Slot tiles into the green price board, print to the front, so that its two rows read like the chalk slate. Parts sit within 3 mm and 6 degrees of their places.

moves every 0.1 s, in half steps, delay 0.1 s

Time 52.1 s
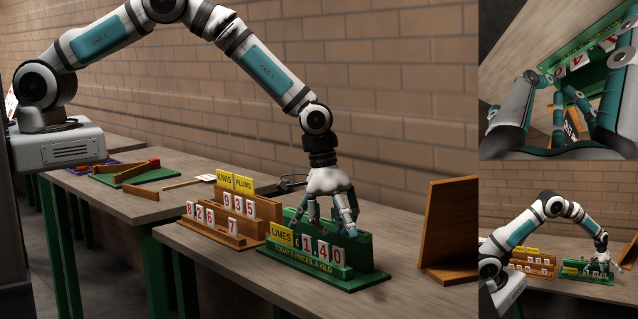C512 R541622605509599490586497551020t500481646i612463630m511515646r490514646l387463629e462492624

R470428570495500497500
R464438581493500495500
R461450588491500496500
R458460593489500494500
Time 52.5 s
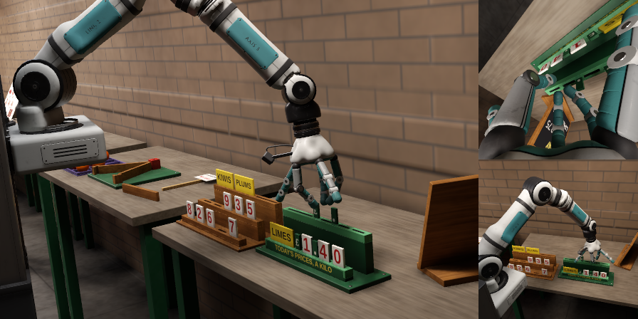C512 R535608620512598485586497551020t500481646i613463629m511515646r490514646l387463629e454478633

R457470597486500493500
R458480599486500491500
R458488599486500491500
R455492597484502491500
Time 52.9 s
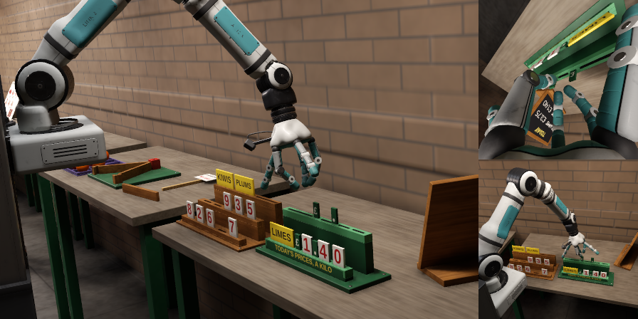C512 R526602640518595475586497551020t500481646i613463629m511515646r490514646l387463629e446469646

R456496599484502491500
R456500599484500491500
R458500599483500489500
R457500597483502489500
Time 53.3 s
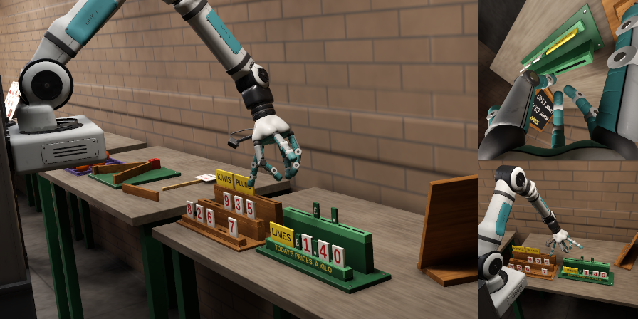C512 R517602662525590464586497552020t500481646i613463629m511515646r490514646l387463629e441467659

R457500597483502489500
R458500599484500491500
R456500599484500491500
R455500597484500491500
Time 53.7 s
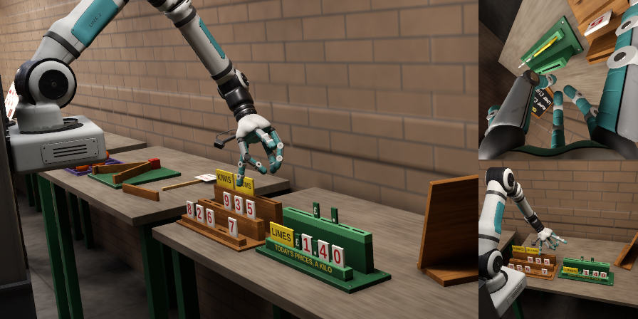C512 R509602683531582452586497551020t500482646i613463629m511515646r490514646l387463629e437470674

R457502595486500491500
R459502597488500492500
R459506595488502492500
R458514593491500494500
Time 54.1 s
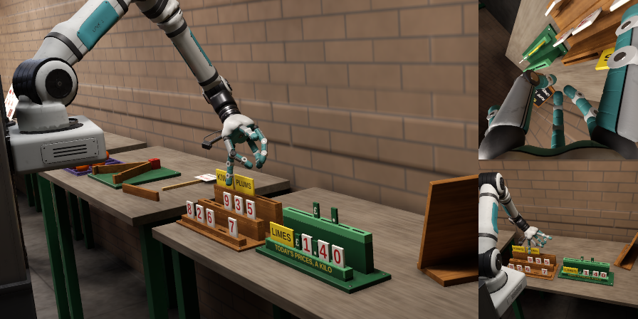C512 R500602704536574444586497551020t500482646i613463629m511515646r490514646l387463629e432477689

R459528588493500497500
R468542572498500498500
R479554547
R490552521
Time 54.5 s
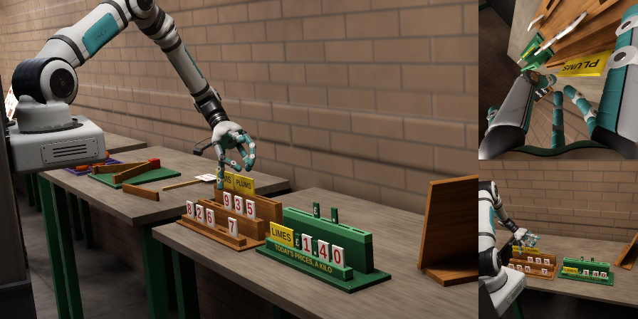C512 R492609722538571440586497551020t500482646i613463629m511515646r490514646l387463629e429488702

R495540505500500500500
R498524498
R500510498
R500502498
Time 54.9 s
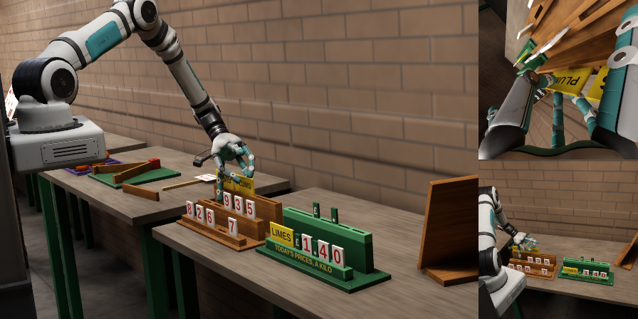C512 R492617724538570440586498551020t500482646i613463629m511515646r490514646l387463629e430495706

hold
hold
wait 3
R501498494
hold
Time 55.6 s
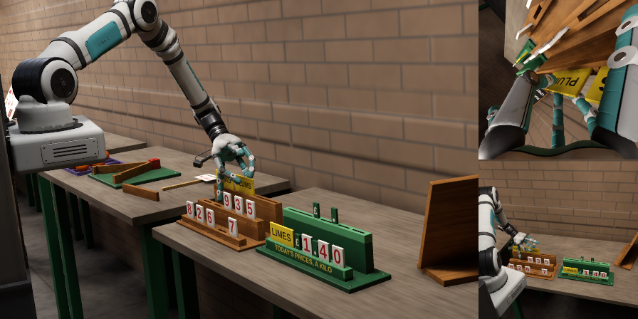C512 R492618724538571440586498551020t500482646i613463629m511515646r490514646l387463629e430496706

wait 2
Rt500501500m499499500r501499500
Rt500504500m497496500r502497500
hold
Rt500504500m497496500r503496500
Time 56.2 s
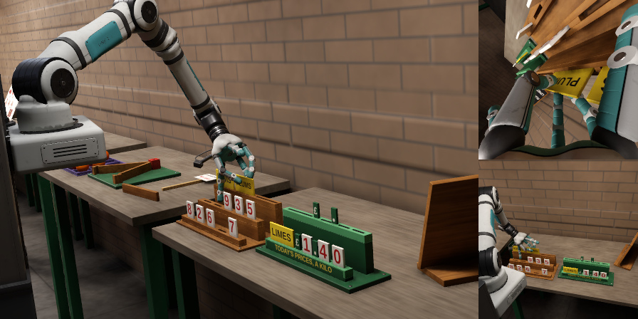C512 R492618723538571440586498551017t500484646i613463629m509513647r491513646l387463629e430496706

Rt500504500m497496500r503496500
Rt500504500m497496500r503496500
Rt500504500m497495500r503496500
Rt500505500m496495501r503496500
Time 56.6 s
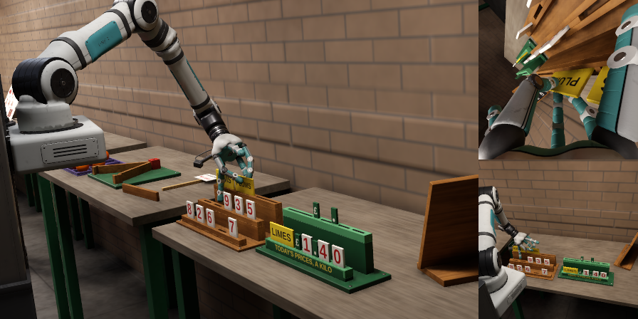C512 R492618723538571440586498551008t500488646i613463629m507509647r493509647l387463629e430496706

Rt500499500m496496501r505495501
Rt500505497m496495496r504496497l501500501
Rt500514490i497501503m491489489r509489490l505502505
Rt500523485i494502505m487483483r513484484l506502505
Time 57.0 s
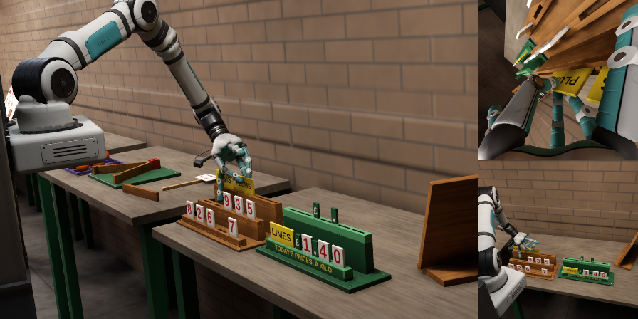C512 R492617723538571440586498551004t500488647i613463629m506507649r494507649l387463629e430495706

R497496497t500523484i494502505m486483483r513483484l506502505
R497486497t500521485i494502505l506502505
R500474498i494502505m486482485l506502505
R501460494i494502505l506502505
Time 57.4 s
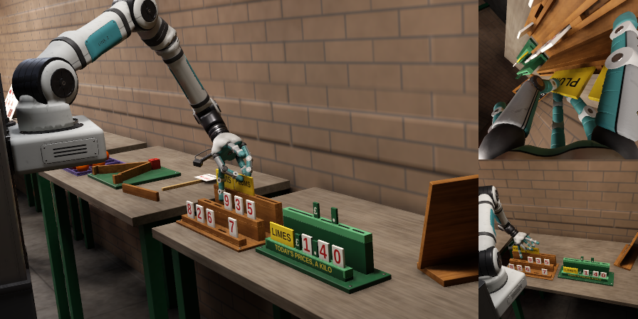C512 R492616723538571440586497551002t500491645i606466635m506507647r494507647l394466635e430495706

R505450485i494502504l506502504
R517448464i495502503l505502503
R530454440
R540466420498500498500i495502503l505501503
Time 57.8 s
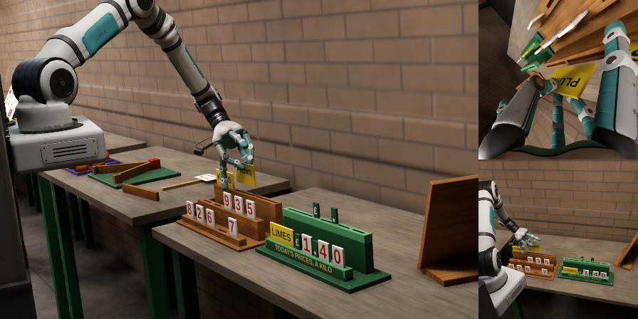C512 R495606718538571440586497551002t500491645i599468640m506507647r494507647l402468640e429487702

R544476409495500497500i494502503l506502503
R545486405
R547492404495500497500i495501502l504501502
R547498404495500497500i496501502m486483485r513483485l504501502
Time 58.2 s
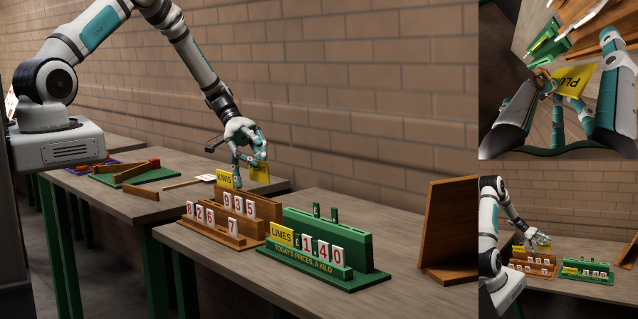C512 R504602699539569439586498551002t500491645i593470643m506507647r494507647l408470644e434481692

R545502405495502497500
R545506405495500497500
R548508406495500497500
R546514407
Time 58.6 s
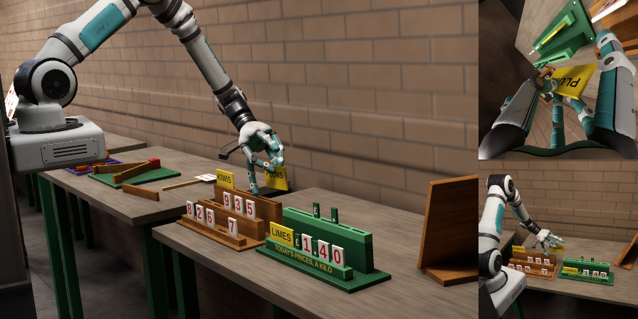C512 R515603679540566436586498551002t500491645i590471645m506507647r494507647l410471645e440480684

R544518409498500498500
R539518422
R530518438498500498500
R516518462
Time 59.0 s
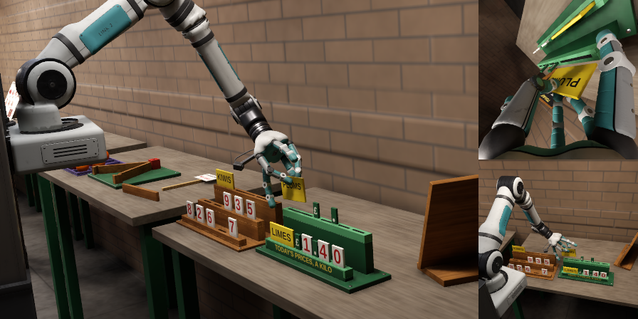C512 R524607662540565435586498551002t500491645i590471645m506507647r494507647l411471645e448482676

R506518480
R503510493
R500506498
hold
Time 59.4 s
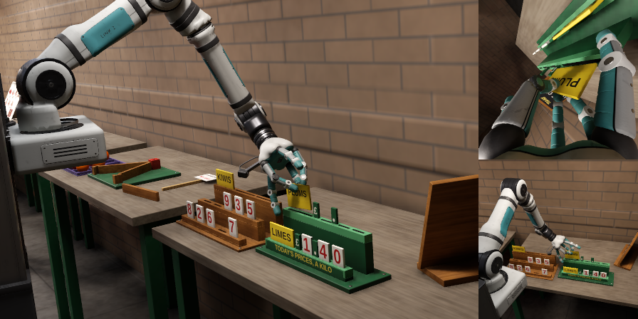C512 R526611658540564435586498551002t500491645i590471645m506507647r494507647l411471645e451485674

hold
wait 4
R499500496502496500500
R501504494
R501508494502496500500
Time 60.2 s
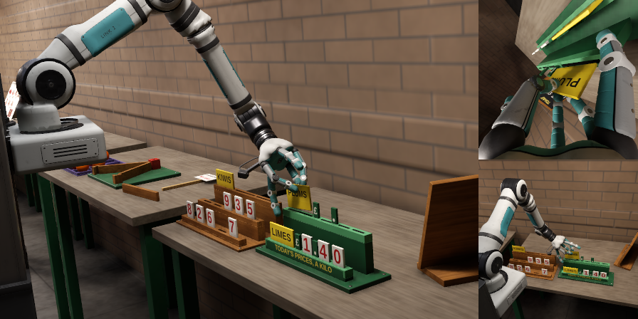C512 R526611658541564435585498552002t500491645i590471645m506507647r494507647l411471645e451485674

R500512498
R496508501
R495504505
R497504503502500502500
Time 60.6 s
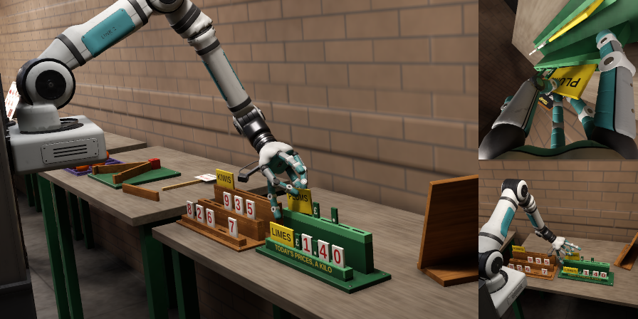C512 R526613658542565436584497554002t500491645i590471645m506507647r494507647l411471645e452486674

R499510496505500503500
R502514489509500506500r514484485
R504516489514500507500
R504512491
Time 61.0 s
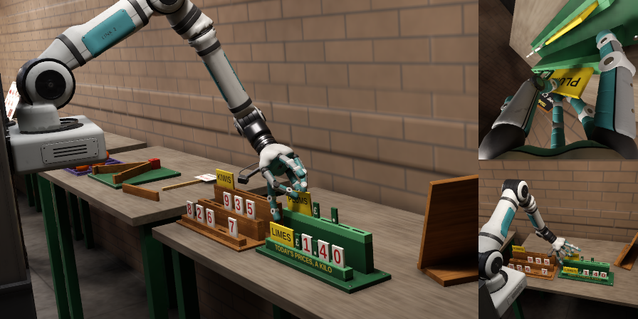C512 R526616658541568439584498553002t500491645i590471645m506507647r494507647l411471645e452486673

R501506494
hold
hold
hold
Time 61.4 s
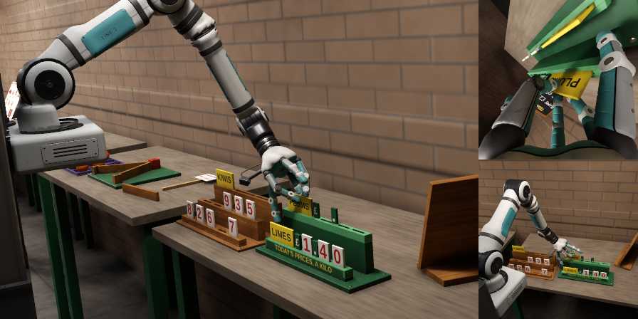C512 R526618657539571441585497553002t500491645i590471645m506507647r495507647l411471645e453486672

Rt500516490m489487490r511487489
Rt500506497m496496497r504495497
Rt500499500m500501500r500501500
hold
Rt500499499m500500499r500500499
Rm500500499r500500499
Rt500497499m501502499r499502499
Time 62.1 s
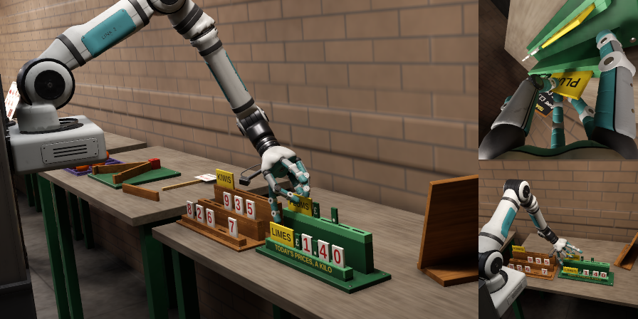C512 R526618657539571441585497553007t500489646i590471645m507509648r493509647l411471645e453486672

Rt500493500i508498496m504506499r496505499l492498496
Rt500491501i515495491l487496492
Rt500495501i518494488r497504500l487496492
Rt500499501i513496491l487496491
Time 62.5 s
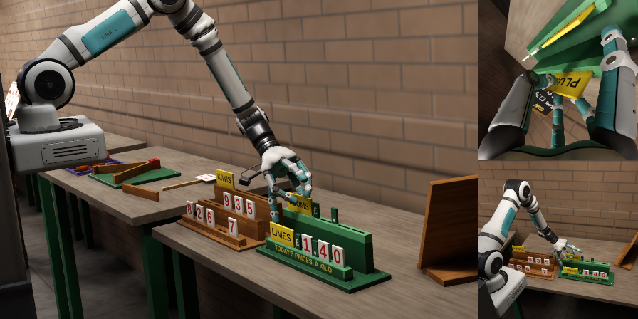C512 R526618657539571441585497553018t500481646i599468640m510513646r490513646l403469641e453486672

R498488498i510497492l489496492
R498476498i506498495l491497493
R495462497i504498496l494498495
R487450499l497499497
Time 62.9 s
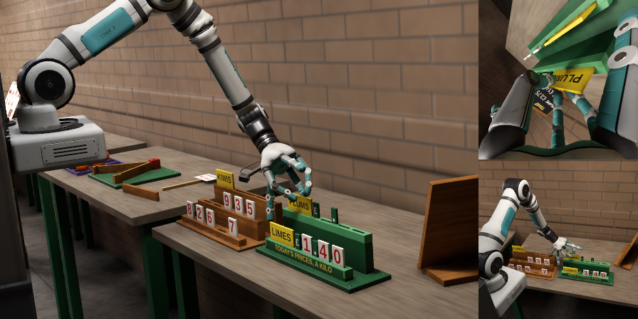C512 R526615657539571441585497553020t500482646i611464631m511515646r489514646l389464631e452485671

R466444505502500502500i502499499
R446448514
R432462535502502502500l498499498
R424478557505502503500l497499497
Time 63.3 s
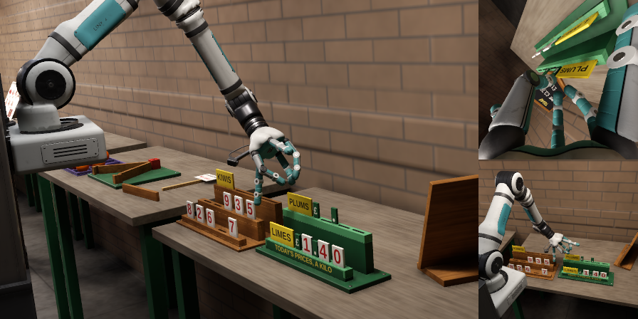C512 R518604660539572442585497553020t500482646i613463629m511515646r489514646l389464631e445475670

R425492571505502505500
R430500574505502505500i501500499l499500499
R437512577507502505500l499500499
R441520578507502505500
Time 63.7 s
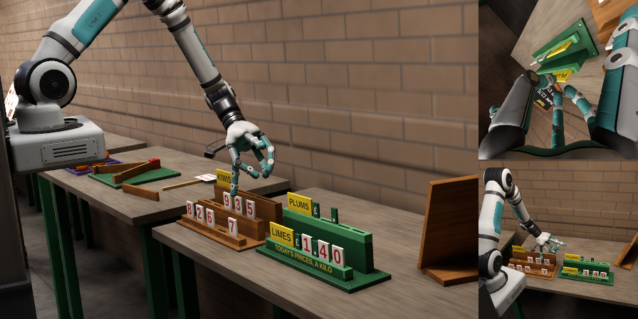C512 R503603676536575445585497552020t500482646i612463630m511515646r489514646l389464630e436470676

R445530579507502505500l498499498
R451540578
R458552574505500503500
R465560567l499500499
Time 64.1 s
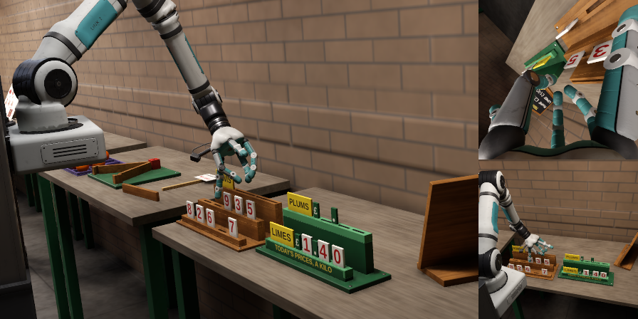C512 R492610693534578447586497551020t500482646i611464631m511515646r489514646l388463630e432474686

R475560544
R485556524
R493542508
R498528500l498499498
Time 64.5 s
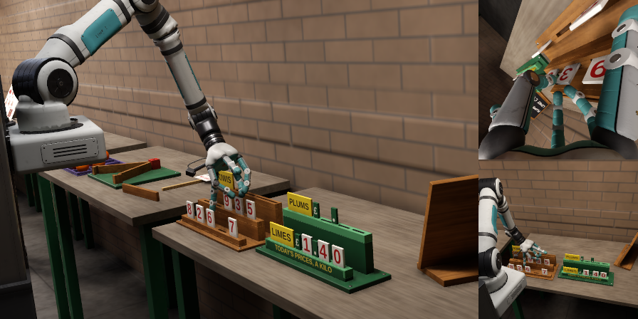C512 R487623702534578448586498551020t500482646i611464631m511515646r489514646l389464631e433484696

R499514496
hold
R500500498l499500499
hold
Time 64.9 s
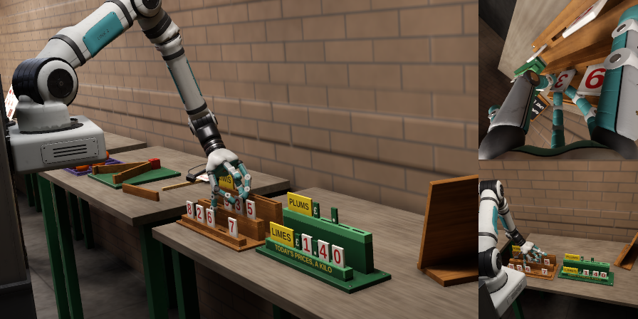C512 R487626702534579448586497552020t500482646i611464631m511515646r489514646l387463629e434487698

hold
hold
Rt500503500m498498500r502498500
Rt500504500m497496500r503497500
Rt500504500
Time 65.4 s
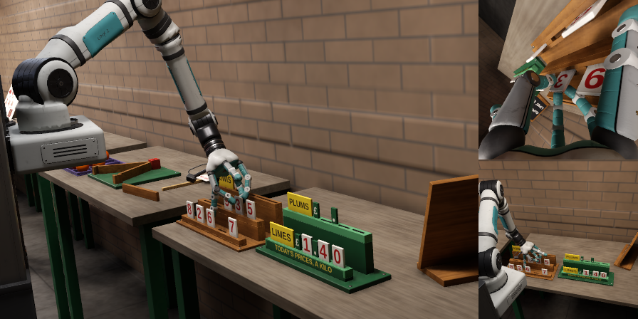C512 R487626702534579448586497552019t500483646i611464631m511514647r490514646l389464631e434487698

Rt500504500m497496500r503496500
Rt500504500m497496500r503496500
Rt500504500m497496500
Rt500504500m496496500r503496500
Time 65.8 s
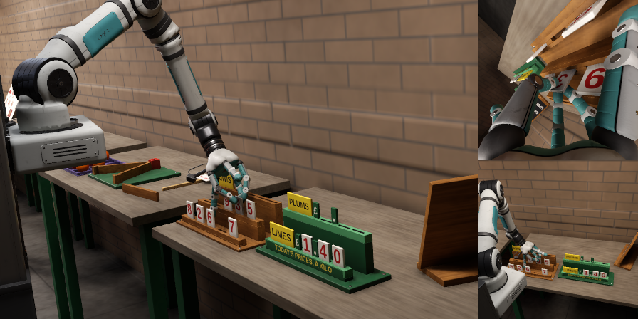C512 R487626702534579448586497552008t500488646i611464631m508510647r493510647l389464631e434487698

Rt500501500m496495500r503496499
Rt500504498m497496497r503497498
Rt500513492i499500501m492490492r508491493l501500501
Rt500521486i496501503m488485486r512485487l504501503
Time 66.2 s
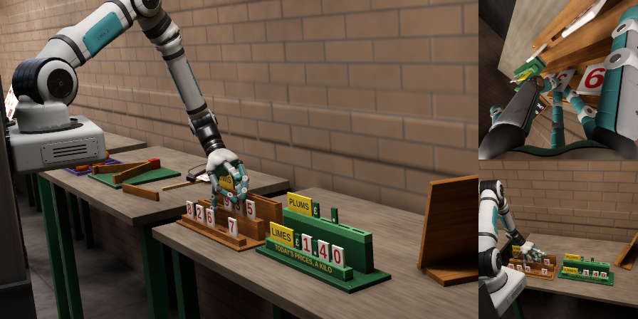C512 R487626702534579448586497552005t500489647i611464631m506507648r493508647l389464631e434487698

Rt500523484i493502506m487483485r513484486l507502506
R497492497i493502506m487483485r513483485l507502506
R497480497i494502505m487483486r513484486l506502505
R500464498i495502504l505502504
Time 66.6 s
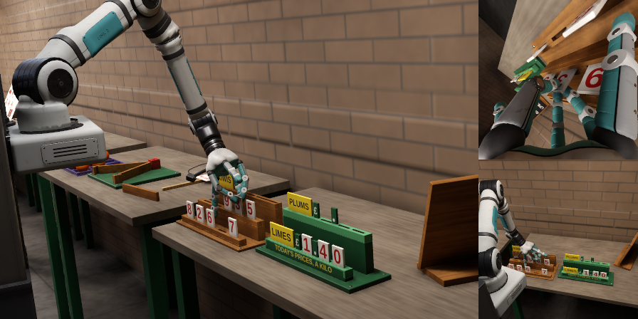C512 R487625702534579448586497552002t500491646i605466636m506507647r494507646l395466636e434487698

R500446498i496502503l504501503
R503428493
R509412484
R518408470i499500501m487484486
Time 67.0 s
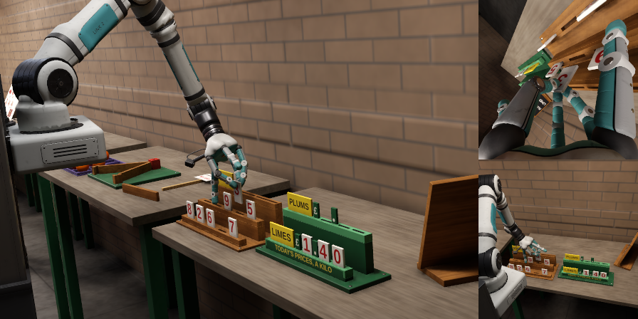C512 R488613702534579448586497552002t500491646i600468640m506507647r494507646l399467640e431479694

R533410454i498500501
R548428437498500498500
R559452422495500497500i499500500
R566474415493500497500
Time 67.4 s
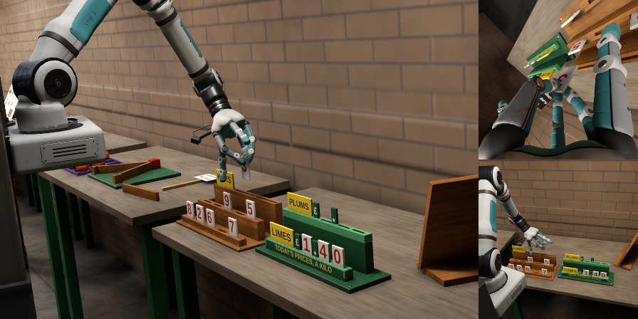C512 R496596691534578448585497552002t500491646i595469643m506507647r494507646l400467640e428467682

R569488410493500495500
R569494410493500495500
R567496410493500495500
R569498410493500495500
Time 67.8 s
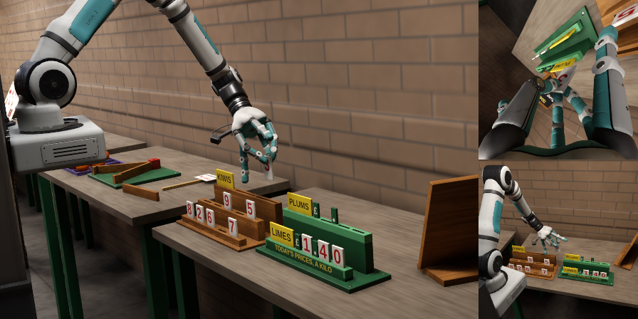C512 R511594672536575444586498552002t500491646i594469644m506507647r494507646l400467640e434467674

R567500410493500495500
R569502410495500495500
R569502410495500495500
R567512412495500495500t500522484m487485487
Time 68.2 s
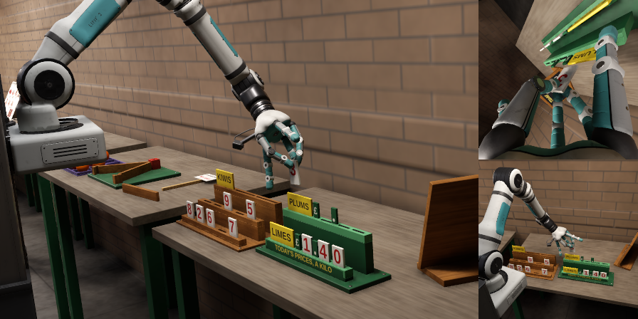C512 R526594653537571441586498552002t500491646i594469644m506507647r494507646l400467640e442470666

R562526415
R549546432
R529564461
R509564486
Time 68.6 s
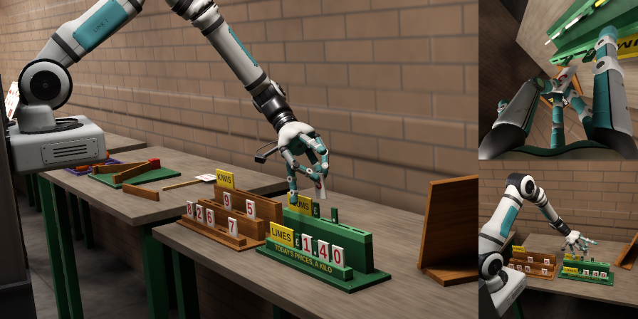C512 R538601637538570439586498551002t500491646i594469644m506507647r494507646l400467640e451477659

R501548496
R498528498
R498514498
hold
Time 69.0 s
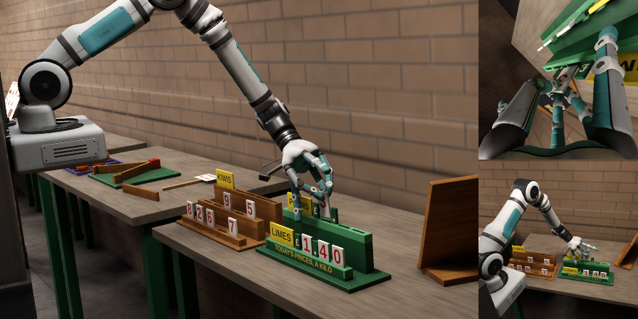C512 R539611636539570439586497552002t500491646i594469644m506507647r494507646l400467640e456484659

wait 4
R498500500
Rm488485488r513483485
hold
hold
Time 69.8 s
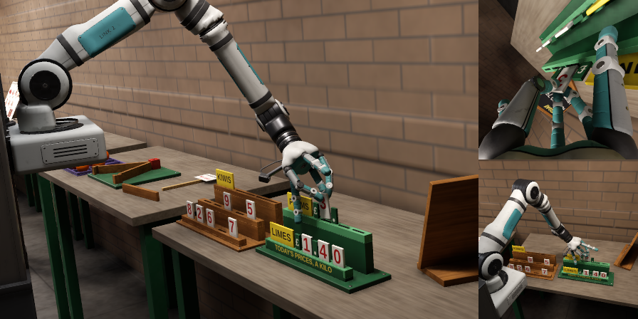C512 R539612637539570439586497552002t500491646i594469644m506507647r494507646l400467640e457485659

hold
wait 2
R500498498498498500500
R499500496496496501500
R499504496
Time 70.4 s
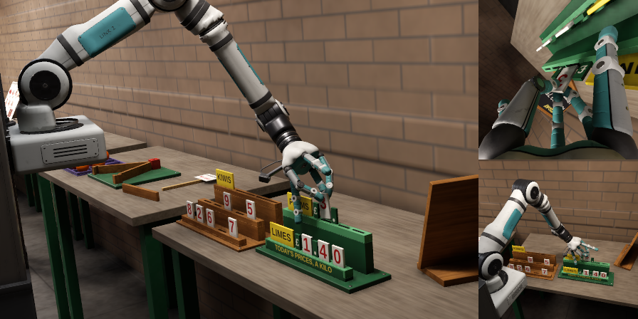C512 R539611637539569439585498553002t500491646i594469644m506507647r494507646l400467640e457485659

R498508498498500500500
R497506503
R495504503500500502500
R498506498505500503500
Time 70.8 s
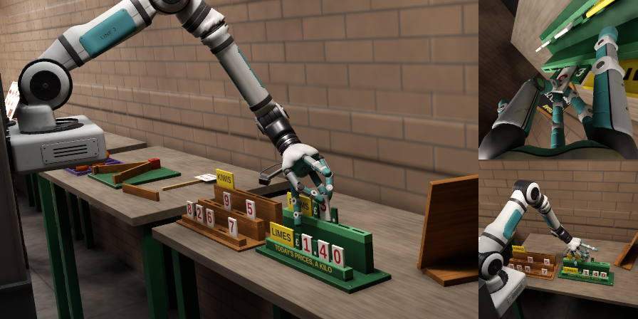C512 R539613637539568438585499553002t500491646i594469644m506507647r494507646l400467640e457486660

R501508494509500506500
R503514487516500509500
R505514487519500510500
R504510491514500507500
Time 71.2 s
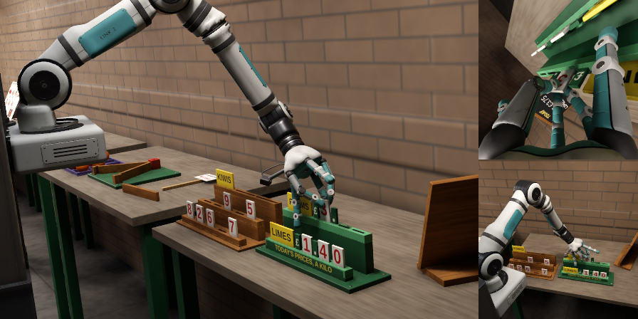C512 R539616636535575444585499553002t500491646i594469644m506507647r494507646l400467640e458486658

R501504496
R498502498m488486489r514483485
hold
hold
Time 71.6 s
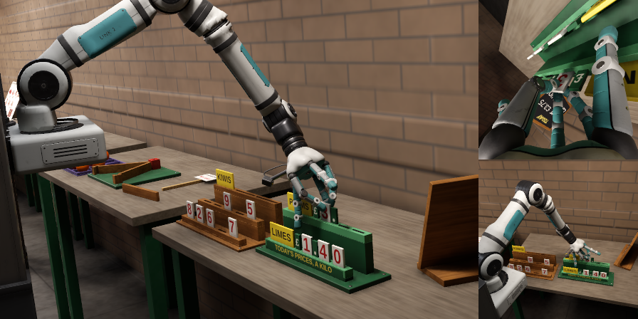C512 R540617635534578448585499553002t500491646i594469644m506507647r494507646l400467640e458486655

hold
Rt500512493i503499498m494493495r507491494
Rt500499500i501500500m500499500r500499500
Rm500501500r500501500
hold
Rt500500499m500501499r500501499
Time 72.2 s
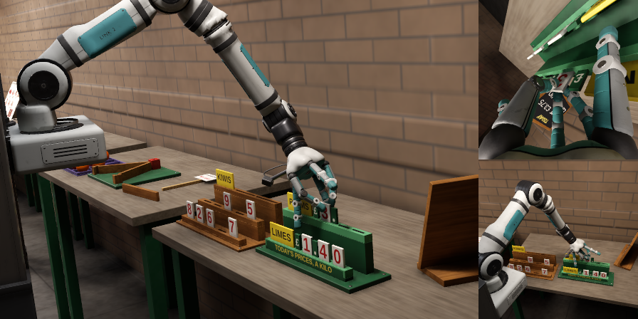C512 R540617635534578448585499553006t500489647i594469644m506508648r493508647l400467640e458486655

Rm501501499r500501499l499500499
Rt500495499i505498497m503505499r498504499l496499497
Rt500492500i510497493m504506500r497505500l492498494
Ri512496491m503505500l491497493
